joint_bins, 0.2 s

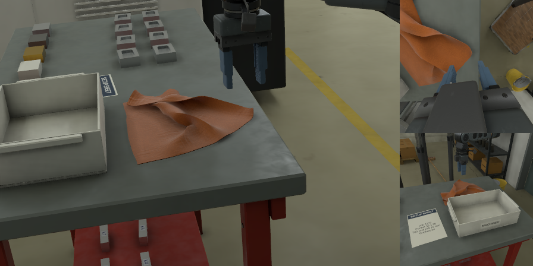R joints 9 88 90 103 -87 -90 18, 606 -450 945, 1 -1 -100, -77 63 -1, 54. Torso joints 301. Camera 1514 144 1345, -71 -56 -42, -59 81 -8

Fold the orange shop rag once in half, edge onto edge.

131 122 139 127 136 137 134 146 126
